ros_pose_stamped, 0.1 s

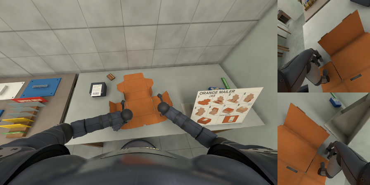R 380 -214 11, -3 17 -99, 20 -97 -17, 17, tips 17 24 106, 17 69 108, 6 43 74, -10 40 66, -22 39 60. L 308 139 10, 3 -17 -98, 20 -96 18, 17, tips 17 -24 107, 17 -70 108, 6 -44 74, -10 -40 66, -21 -39 60. Base. Head 0 58. Camera 119 0 766, 53 0 -85, 0 -100 0
right_pose: {position: {x: 0.3798, y: -0.2139, z: 0.0107}, orientation: {x: -0.991, y: -0.101, z: 0.008, w: 0.085}}
right_gripper: {position: 0.0172}
right_thumb: {thumb_x: 0.0170, thumb_y: 0.0242, thumb_z: 0.1064}
right_index: {index_x: 0.0169, index_y: 0.0695, index_z: 0.1075}
right_middle: {middle_x: 0.0063, middle_y: 0.0434, middle_z: 0.0745}
right_ring: {ring_x: -0.0100, ring_y: 0.0400, ring_z: 0.0660}
right_little: {little_x: -0.0217, little_y: 0.0394, little_z: 0.0595}
left_pose: {position: {x: 0.3080, y: 0.1392, z: 0.0096}, orientation: {x: 0.991, y: 0.099, z: 0.008, w: 0.089}}
left_gripper: {position: 0.0173}
left_thumb: {thumb_x: 0.0167, thumb_y: -0.0243, thumb_z: 0.1066}
left_index: {index_x: 0.0169, index_y: -0.0696, index_z: 0.1077}
left_middle: {middle_x: 0.0062, middle_y: -0.0437, middle_z: 0.0742}
left_ring: {ring_x: -0.0097, ring_y: -0.0404, ring_z: 0.0661}
left_little: {little_x: -0.0214, little_y: -0.0388, little_z: 0.0595}
base: {forward: 0.0000, left: 0.0000, turn_left: 0.000}
head: {pan: -0.002, tilt: 1.011}

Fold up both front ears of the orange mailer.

right_pose: {position: {x: 0.3808, y: -0.2139, z: 0.0047}, orientation: {x: -0.991, y: -0.101, z: 0.009, w: 0.085}}
right_gripper: {position: 0.0174}
right_index: {index_x: 0.0167, index_y: 0.0700, index_z: 0.1073}
right_middle: {middle_x: 0.0062, middle_y: 0.0435, middle_z: 0.0747}
right_ring: {ring_x: -0.0100, ring_y: 0.0401, ring_z: 0.0667}
right_little: {little_x: -0.0211, little_y: 0.0396, little_z: 0.0589}
left_pose: {position: {x: 0.3090, y: 0.1372, z: 0.0035}, orientation: {x: 0.991, y: 0.099, z: 0.008, w: 0.089}}
left_gripper: {position: 0.0175}
left_thumb: {thumb_x: 0.0168, thumb_y: -0.0251, thumb_z: 0.1062}
left_index: {index_x: 0.0168, index_y: -0.0694, index_z: 0.1077}
left_middle: {middle_x: 0.0061, middle_y: -0.0433, middle_z: 0.0742}
left_ring: {ring_x: -0.0098, ring_y: -0.0400, ring_z: 0.0661}
left_little: {little_x: -0.0208, little_y: -0.0388, little_z: 0.0596}
